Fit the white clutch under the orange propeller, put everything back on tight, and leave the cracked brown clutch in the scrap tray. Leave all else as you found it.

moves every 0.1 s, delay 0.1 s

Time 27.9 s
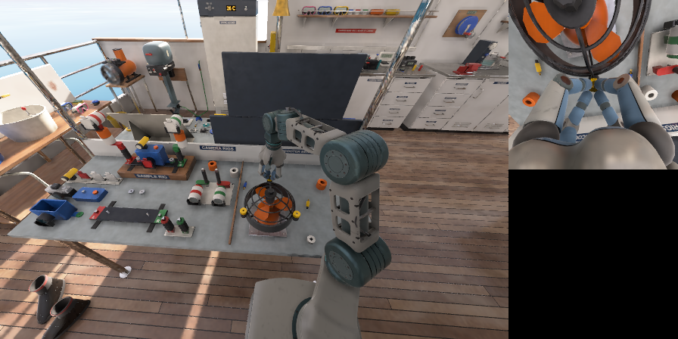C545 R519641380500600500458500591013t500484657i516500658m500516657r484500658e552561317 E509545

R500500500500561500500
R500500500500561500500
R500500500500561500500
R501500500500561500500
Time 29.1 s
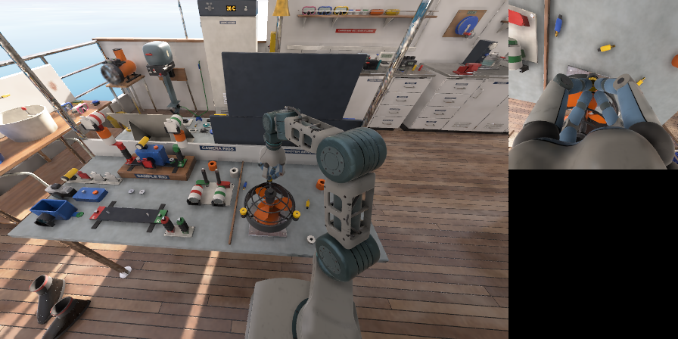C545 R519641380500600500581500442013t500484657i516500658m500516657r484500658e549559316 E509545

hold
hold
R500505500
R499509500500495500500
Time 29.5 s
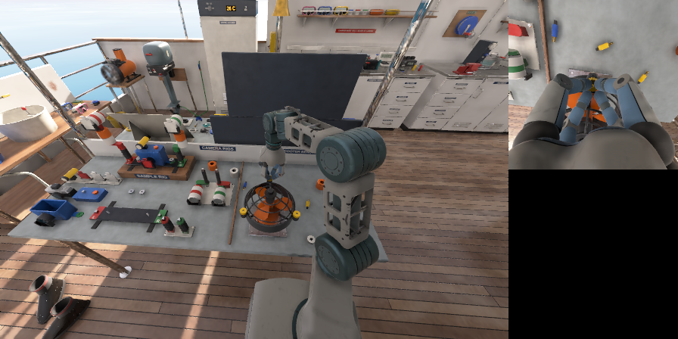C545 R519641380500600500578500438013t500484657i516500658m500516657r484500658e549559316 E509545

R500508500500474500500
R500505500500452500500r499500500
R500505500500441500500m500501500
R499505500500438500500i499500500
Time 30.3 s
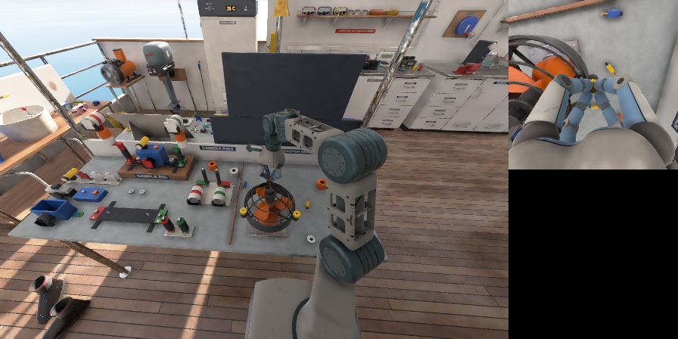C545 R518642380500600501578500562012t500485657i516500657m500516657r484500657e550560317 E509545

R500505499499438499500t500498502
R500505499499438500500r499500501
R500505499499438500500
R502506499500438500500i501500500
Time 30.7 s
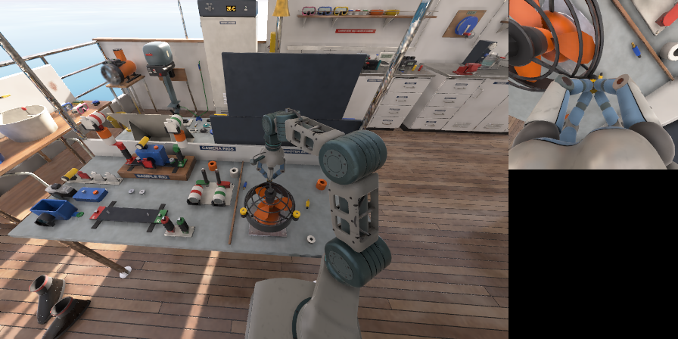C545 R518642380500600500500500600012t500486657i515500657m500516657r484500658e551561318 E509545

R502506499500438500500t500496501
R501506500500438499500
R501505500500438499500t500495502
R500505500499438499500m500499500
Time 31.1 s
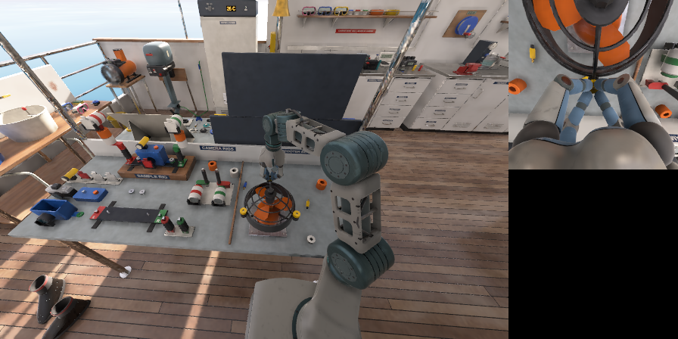C545 R518642380500600501422499563013t500484657i516500657m500516657r485500657e552562318 E509545

R500505500499438499500r498500501
R500505499499438500500
R500505499499438500500
R500505499500438499500t500500499r498500501e502507501
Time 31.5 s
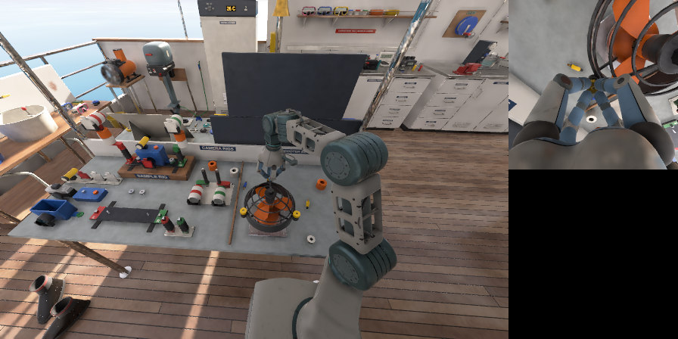C545 R518642380500600500402500479015t500482659i516500657m500516657r485500657e552562318 E509545

R500505499500438499500t500501499e502506501
R500505499499438500500
R500505499499438499500t500502500r498500501
R501504499500442499500i500500501
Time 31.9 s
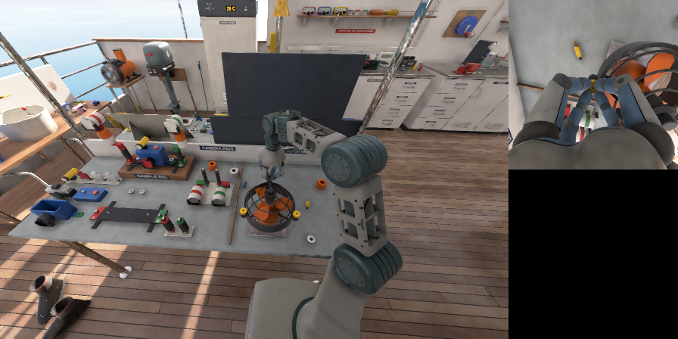C545 R518642380500600500455500411014t500482658i516500657m500515657r484500657e553564318 E509545

R501499499500463500500t500502499
R501495499499489500500t500502499
R500495500500522500500t500502499m500501501
R499497500500547500500r501500500
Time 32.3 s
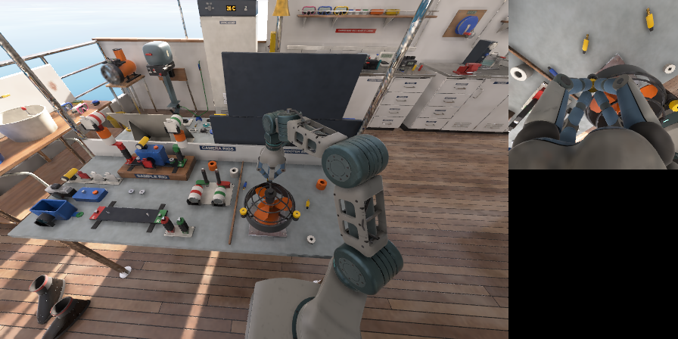C545 R518641380500600500492500400013t500484658i516500658m500516657r483500658e553564318 E509545

R501499500500559500500
R501500501500561500500i500500499
R500500500500561500500m500500499
R500500500500561500500e500501500
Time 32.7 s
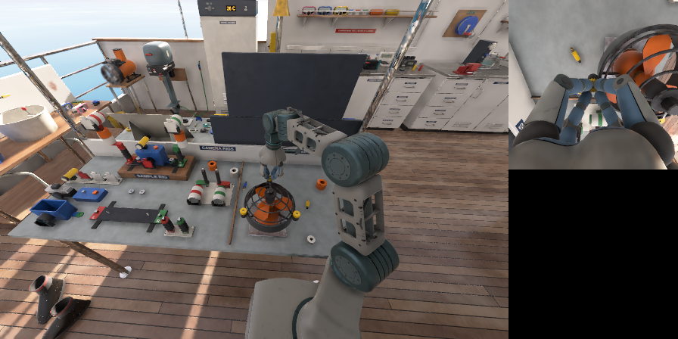C545 R518641380500600500420500440013t500484657i516500658m500516658r484500658e553563317 E509545

R500500500500561500500
R501500500500561500500
R500500500500561500500
R499500500500561501500
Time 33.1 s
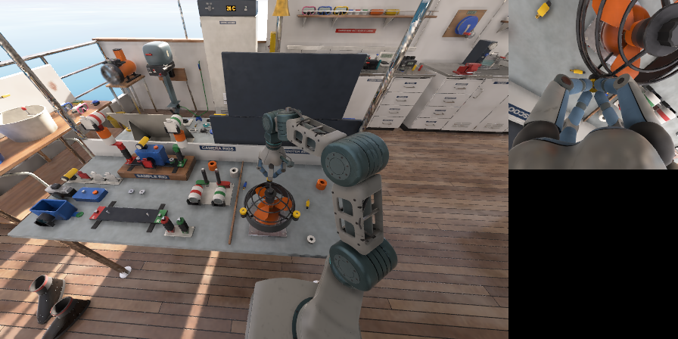C545 R518641380500600500403500525013t500484657i516500657m500516657r484500658e553562317 E509545

R500500500500561501500
R500500500500561500500
R500500500499561500500
R500500500500561500500
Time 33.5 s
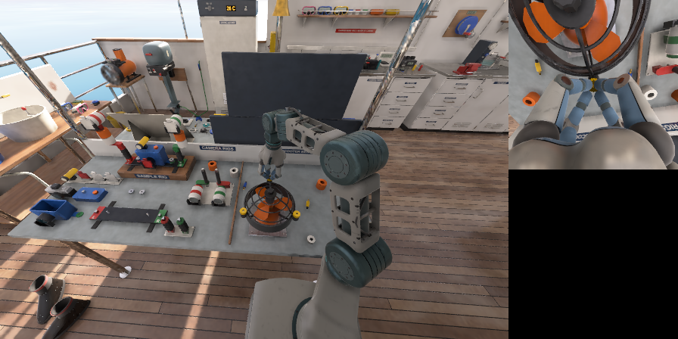C545 R518641380500600500458500591013t500484657i516500657m500516657r484500658e552561317 E509545

R501500500500561500500
R500500500500561500500e501500500
R500500500500561501500
R501500500500561501500
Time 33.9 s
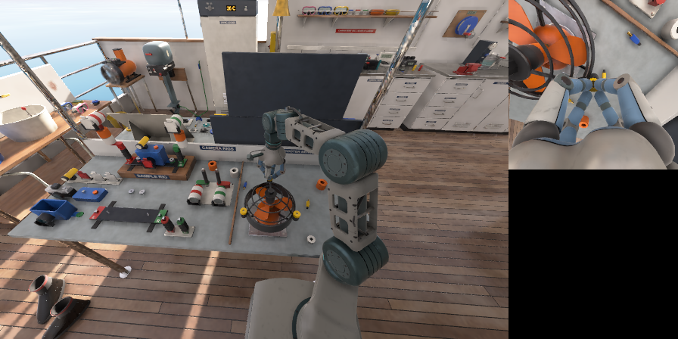C545 R518641380500600500545500589013t500484657i516500657m500516657r484500658e551561317 E509545

R500500500500561500500
R499500500500560500500
R500500499500560500500
R500500500500561500500
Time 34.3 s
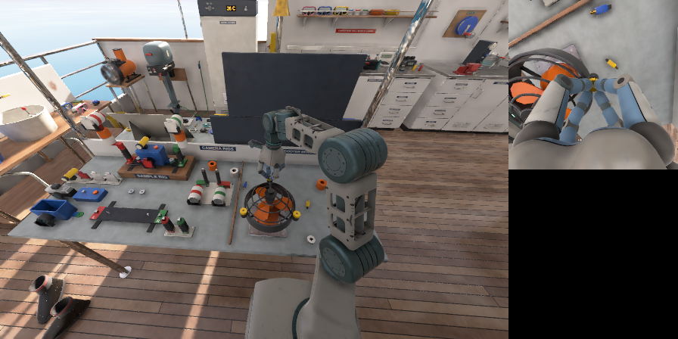C545 R519641380500600500598500522013t500484657i516500657m500516657r484500658e550560317 E509545

R500500500500561500500
R500501500500557500500
R501505500500537500500
R500509500500510500500
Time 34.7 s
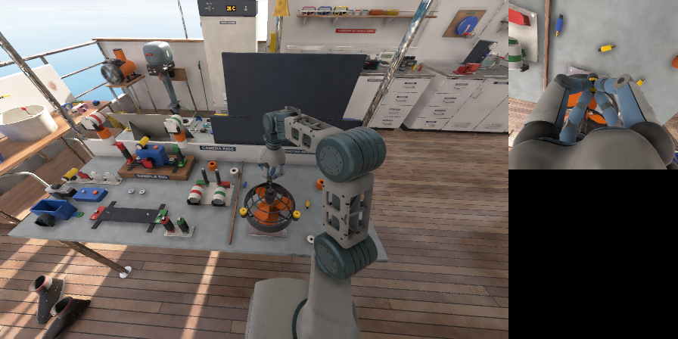C545 R518641380500600500582500442013t500484657i516500657m500516657r484500658e548558316 E509545

R500507500500477499500e503504502
R500505499500452499500t500499501
R501505499500441500500
R501505499499438500500t500498501
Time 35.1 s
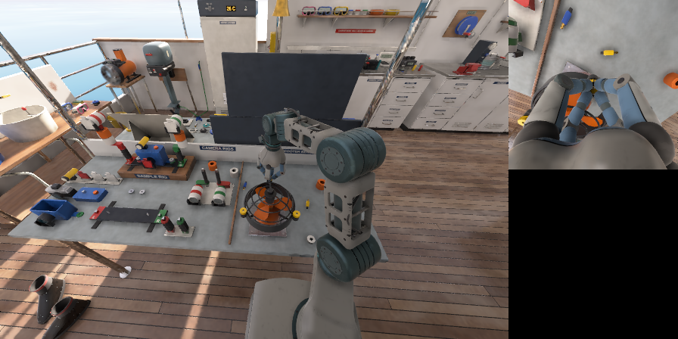C545 R518642380500600501598500478012t500485657i516500657m500516657r484500658e549559317 E509545

R501505499499437499500
R500505499500437499500
R501505499500438499500t500497501r500500499
R501505499499438499500i500500501
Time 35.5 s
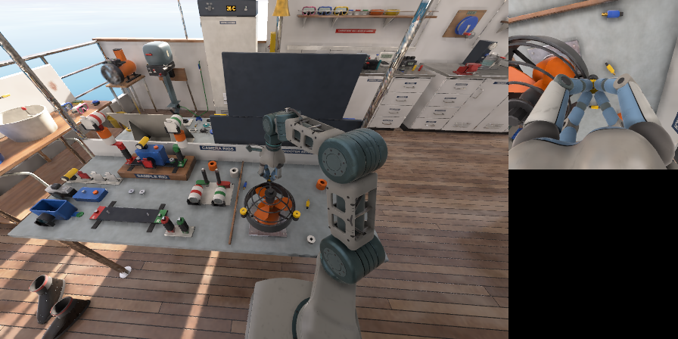C545 R518642380499600501578500562012t500485657i516500657m500516657r484500658e550560317 E509545

R501505499499438499500t500497502
R501504499500438499500
R501504499500438499500t500496502
R501505499499437499500t500496502m500499501r500500501e504506502
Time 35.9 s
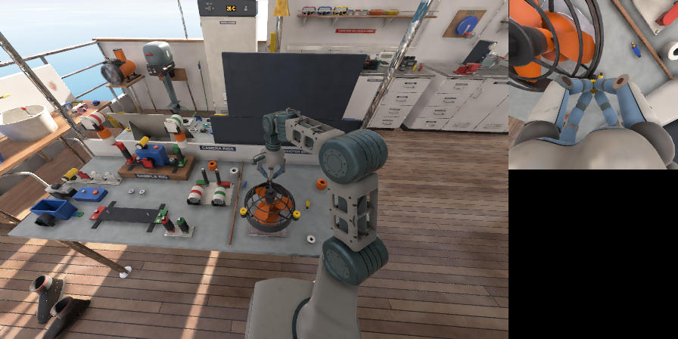C545 R518642380500600501501499600012t500486657i516500658m500516657r484500657e551560317 E509545

R501505499499437499500m500499500
R501505499500438500500t500495502i501500500
R501505499500438500500
R501505499499438499500t500495502
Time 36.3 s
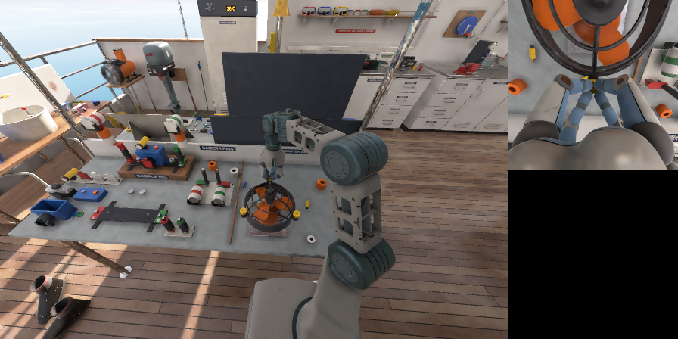C545 R518642380499600501422499563012t500485657i516500658m500516657r484500657e552562318 E509545

R501504500499438499500t500496502
R501504500500438499500
R501504499500437500500t500500501
R500504499500437499500t500503499r499500501
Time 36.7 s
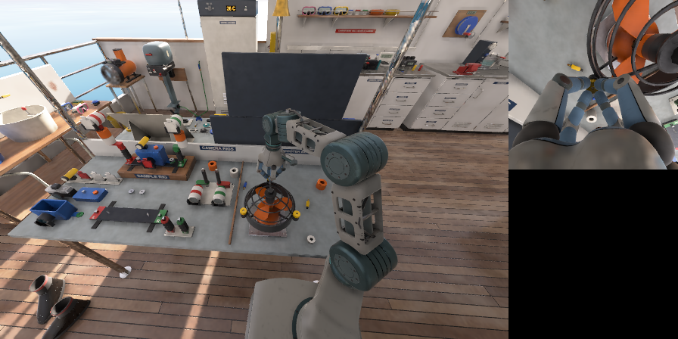C545 R518642380500600501402500479017t500480659i516500657m500516657r485500657e552563318 E509545

R500504500500438499500
R500504499499438499500t500504498
R500504499499438499500e501506502
R500504500500442500500t500503498
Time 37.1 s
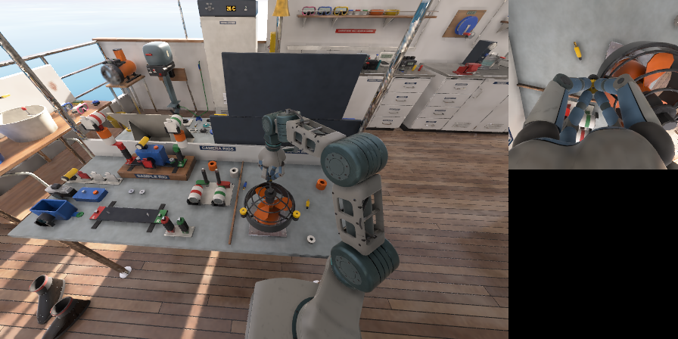C545 R518642380500600500455500411014t500483658i516500657m500516657r485500657e553563318 E509545

R501504499500462500500m500500501r498500501
Rt500503499
hold
hold
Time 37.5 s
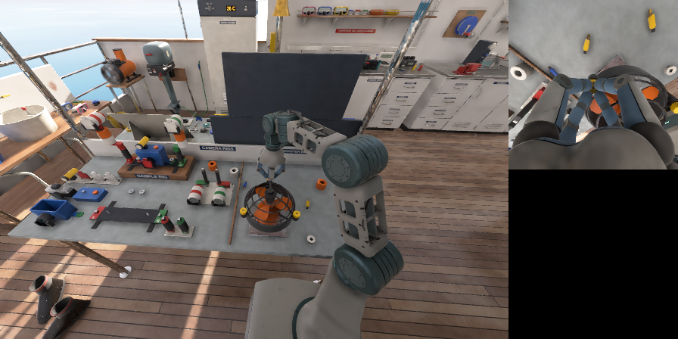C545 R518642380500600501497501400012t500485657i516500657m500516658r484500657e554564318 E509545

R500500500t500495500i507500501m500506500r492500501
R500496500499502500500t500489500i513500501m500512500r486500501
R500496500500516500500t500488500i510500500m500512500r488500500
R501498500500533500500t500494500i504500499m500506499r496500499
R501500499500541500500m500501499
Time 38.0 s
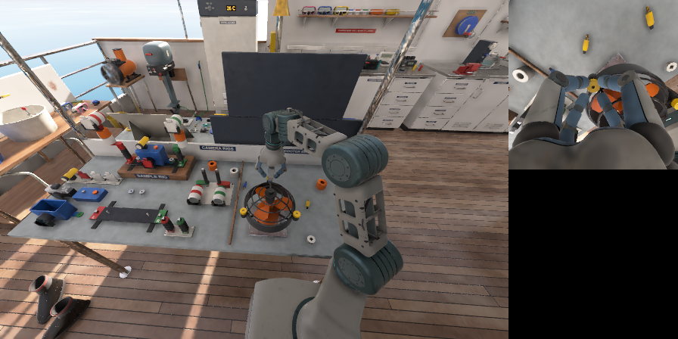C545 R518641380500600500488500401030t500476657i526500658m500525658r473500658e553564317 E509545

R501501500500543500500m500499500r502500500
R500501500500543500500
R499501500500540500500r501500500
R500505500500525500500
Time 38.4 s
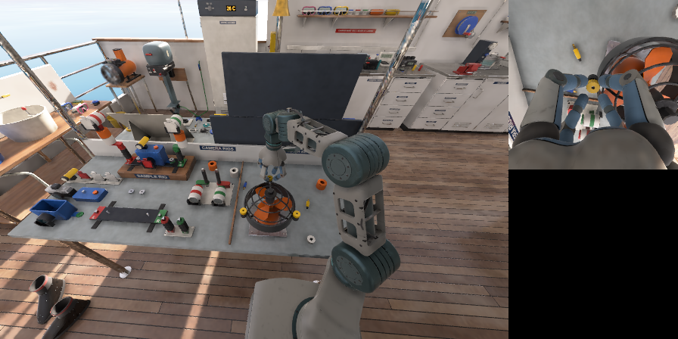C545 R518641380500600500432500426033t500474657i526500657m500526657r474500658e553563317 E509545

R501509500
R501510500499501500500
R500508500
R500505500500500500500
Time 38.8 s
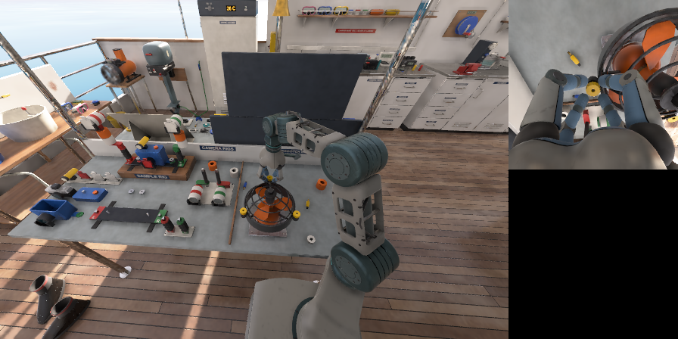C545 R519644380500600500418500443033t500474657i526500657m500526658r474500658e553563318 E509545

hold
hold
Ri501500501
R499500500t500505501i496500501m500494500r506500500
Rt500511501i490500501m500488500r512500500
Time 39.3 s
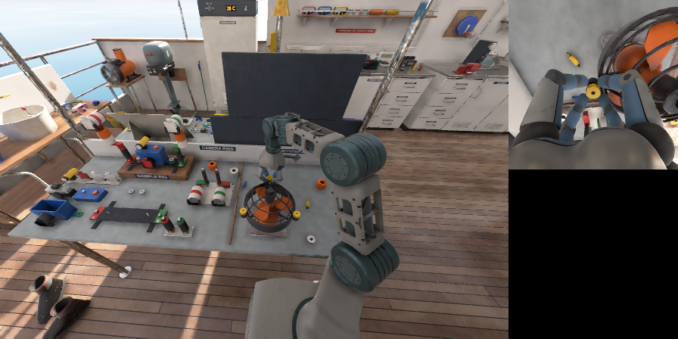C545 R519645380500600500418500443032t500474657i524500657m500526658r475500658e553563318 E509545

Rt500507500i495500500m500494500r506500500
Rt500502498i496500497m500495497r505500497
Rt500504495i491500494m500490493r511500493
Rt500507494i487500492m500486491r515500491
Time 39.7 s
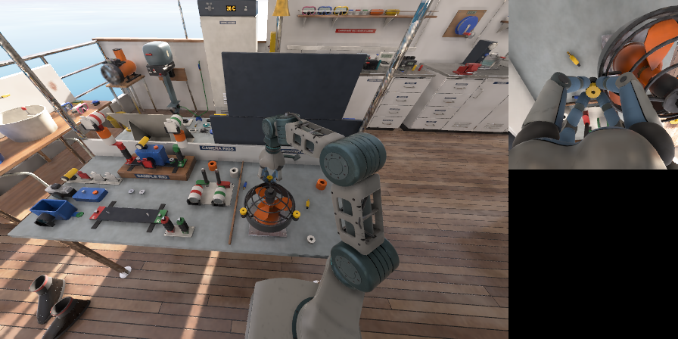C545 R518645380500600500418500443023t500479658i520500657m500521658r479500658e552563318 E509545

Rm500487493
Rt500507497i488500494r514500493
hold
hold
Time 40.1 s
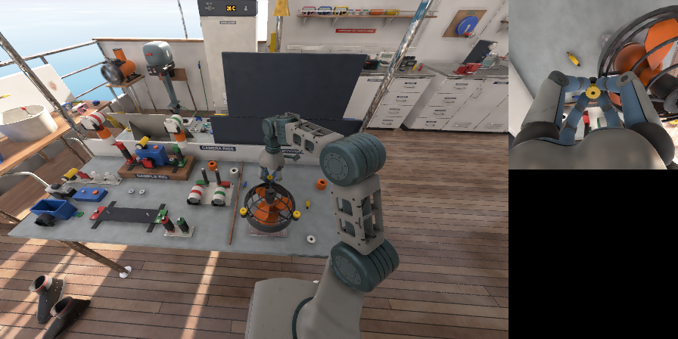C545 R518645380500600500418500443021t500480656i520500656m500520656r480500657e552563318 E509545

R501499500500491500500
R501498500500483500500
R500496500500479500500
R500494500500480500500
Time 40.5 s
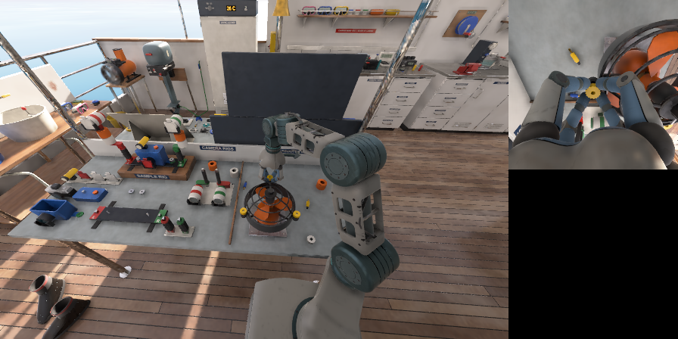C545 R518645380500600500428500431021t500480656i520500656m500520656r480500657e553563318 E509545

R500488500500490500500
R502484500500503500500
R508485499500522500500
R517490499500539500500e510498495
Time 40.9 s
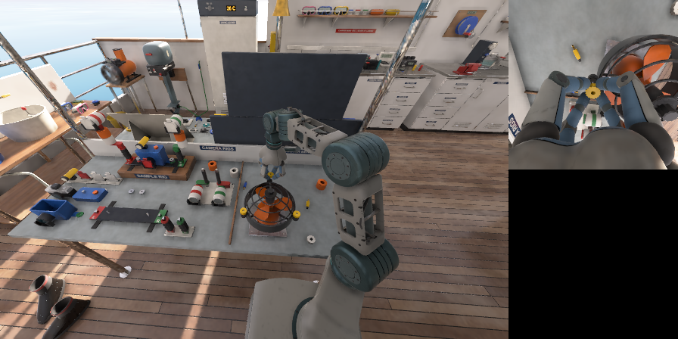C545 R519640380500600500433500426021t500480656i520500656m500520656r480500657e553563317 E509545

R532498498500551500500e518498492
R546508498500556500500
R554522498500558500500
R555534498500558500500
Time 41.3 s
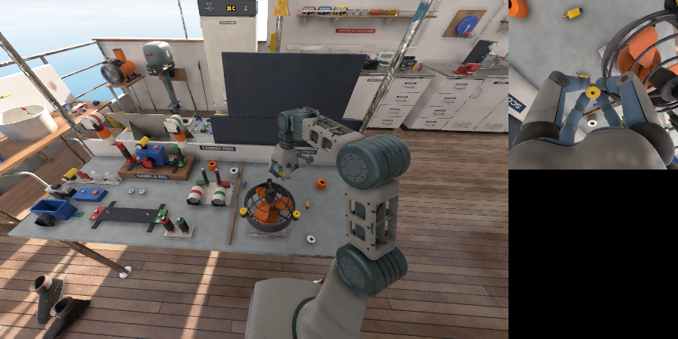C545 R534641379500600500400500492021t500480656i520500656m500520656r480500657e560561314 E509545

R551543498500557500500
R544549498500556500500
R529554499500548500500
R515556499500537500500
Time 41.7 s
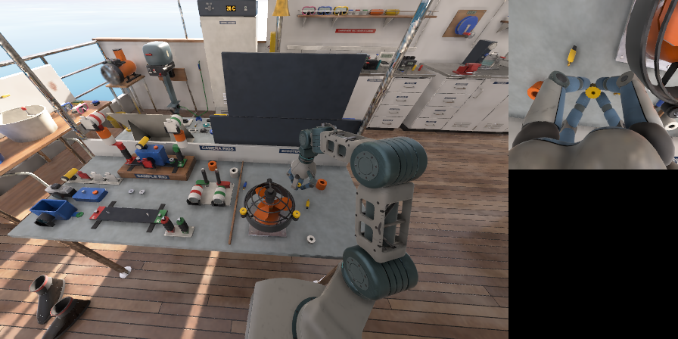C545 R554660379500600500426500567021t500480656i520500656m500520656r480500657e568562315 E509545

R505549499500521500500
R500539500
R499528500
R500520500
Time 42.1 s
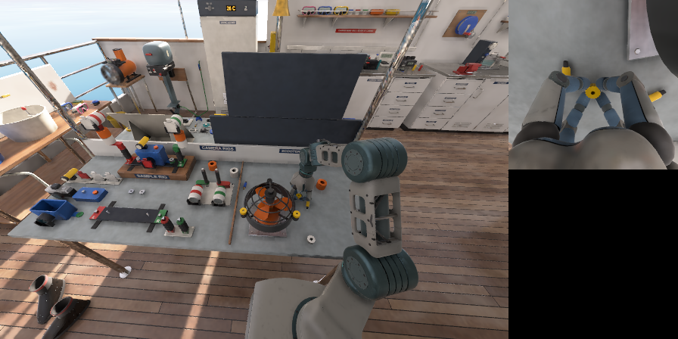C545 R556679378500600499446500584021t500480656i520500656m500520656r480500657e568568323 E509545

R501510500
hold
hold
hold
hold
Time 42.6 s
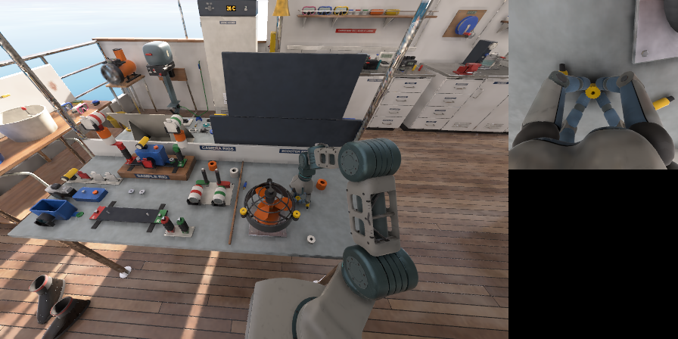C545 R557683378500600500446500584021t500480656i520500656m500520656r480500657e567570325 E509545

Rt500504499i491500496m500490496r511500495
Rt500501500i497500499m500497499r504500499
Rt500499500i501500500m500501500r499500500
R500498500t500497500i503500500m500503500r497500500
R500495500t500496499i504500499m500504499r496500499
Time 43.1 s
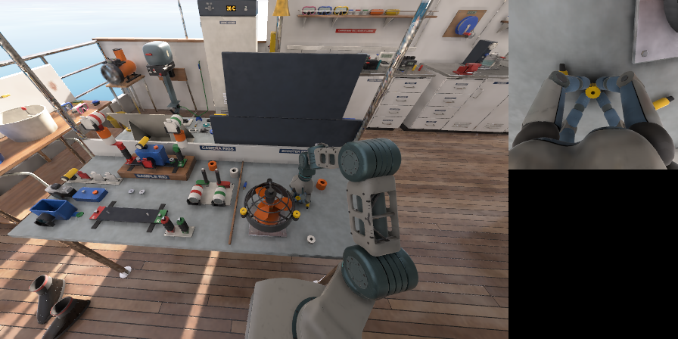C545 R557683378500600500446500584023t500479657i521500657m500521657r479500657e567570325 E509545

R500491500i503500500
R500485500t500498500i503500500m500503500r496500500
R500480500t500498501i503500501m500503501
R500486500t500498501i503500501m500503501
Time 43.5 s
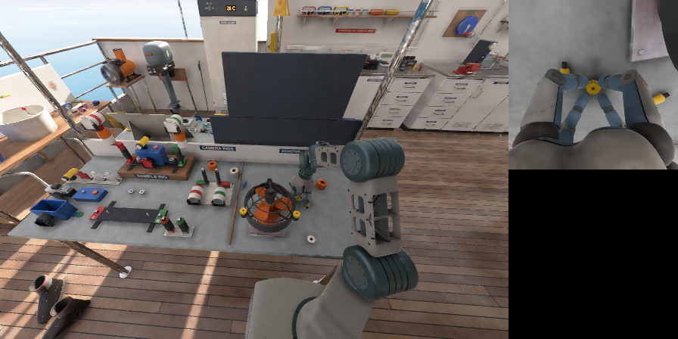C545 R557679378500600500446500584031t500475656i524500656m500525656r475500657e568568323 E509545

R500495500t500498501
Rr499500501
hold
R500498499t500505500i495500500m500495500r505500500
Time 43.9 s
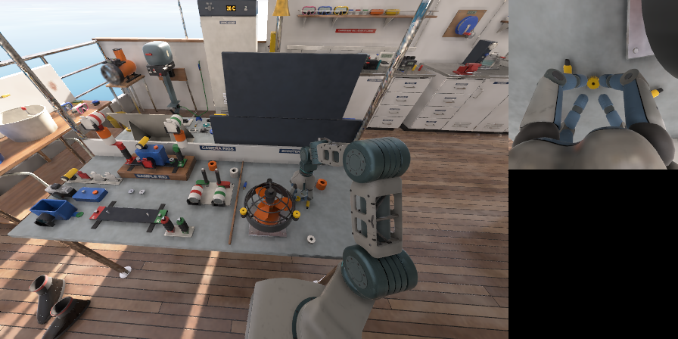C545 R557676378500600500446500584036t500473657i527500657m500527657r473500657e568567322 E509545

R500489500t500511500i489500500m500489500r512500500
R500477500500501500500t500504500i497500500m500497500r504500499
R500460500t500503499i494500498m500494498r507500498e505490482
R498447499500504500500t500504500i496500500m500496500r504500500
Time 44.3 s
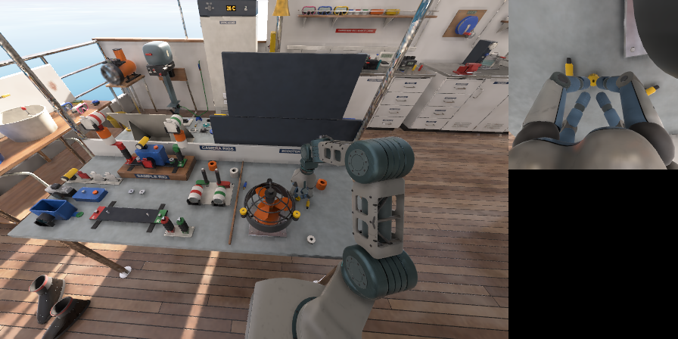C545 R557671378500600500446500584021t500480657i520500657m500521657r480500657e568565320 E509545

R493441494500519500500t500504501m500497501
R485440488500534500500t500503501m500497501
R475444481499540500500t500502499i497500499m500496499r504500499
R466450475499539500500t500501500i499500500m500499500r501500500
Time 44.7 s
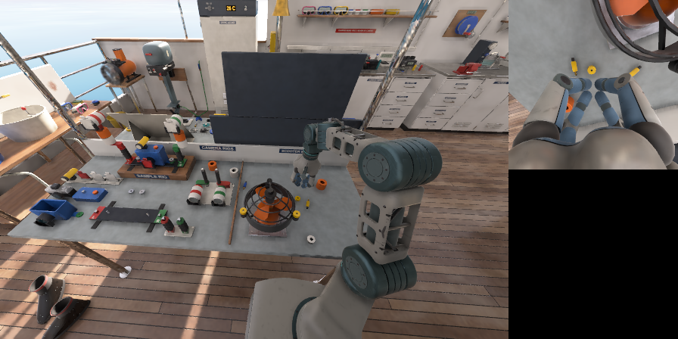C545 R554647376500600501469499595015t500483658i517500657m500517657r484500657e569559309 E509545

R459457470499538500500
R456463466499537500500
R453471464499536500500
R450479462499536500500r499500500
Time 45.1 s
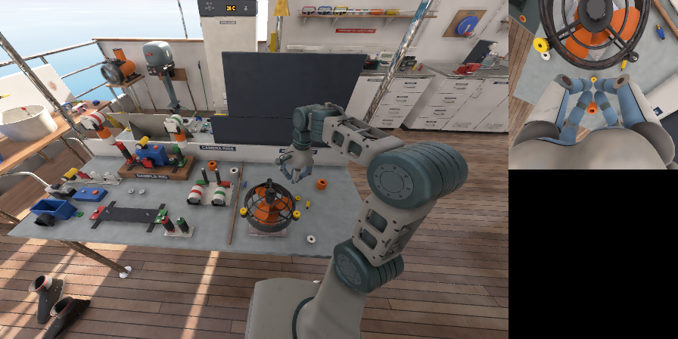C545 R538628364500600501524499597013t500484658i516500657m500516657r485500657e566554297 E509545

R447488461499537501500
R446495459499538501500
R447503459499540500500
R448509461499543500500e489500503
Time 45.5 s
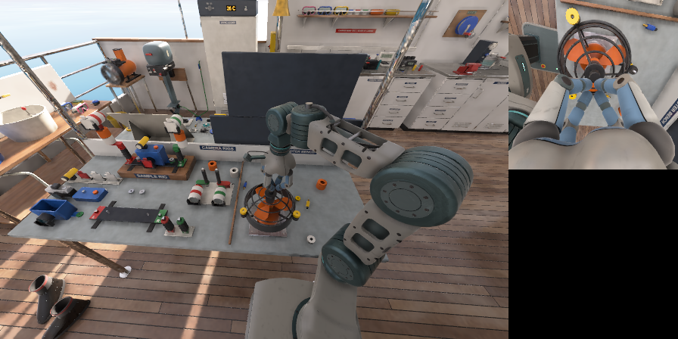C545 R517622348500600501571499571013t500484658i516500657m500516657r484500657e562553292 E509545

R455517466500545501500
R465522472500545501500
R477522482499537501500
R488518492499527501500
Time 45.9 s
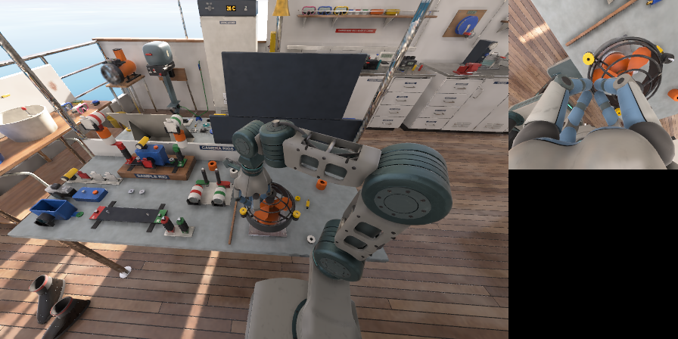C545 R498628333501600501599499514013t500484658i516500657m500516657r484500657e557553293 E509545

R498510498500515501500
hold
hold
hold
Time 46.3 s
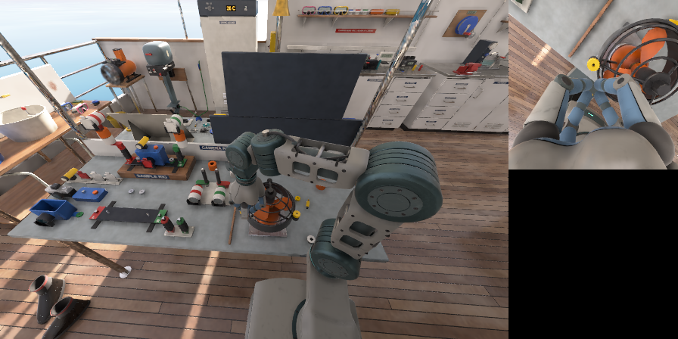C545 R495633331500600500599500489013t500484658i516500657m500516657r484500657e555553294 E509545

R494508508
R487516515
R486521516
R490521511
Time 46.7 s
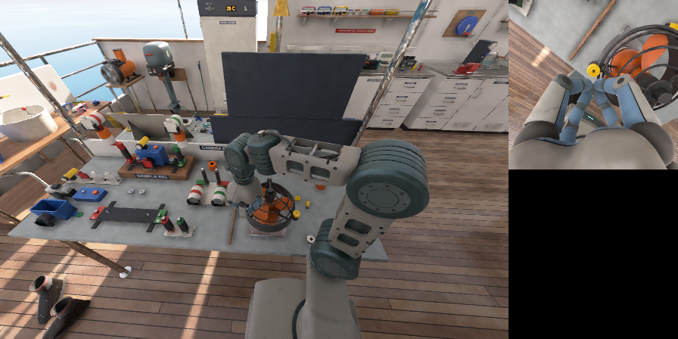C545 R492636334500600500599500489013t500484658i516500657m500516657r484500657e551553296 E509545

R496519505
R499517502500496500500
R501512500500475500500
R500511499499452499500i503500503
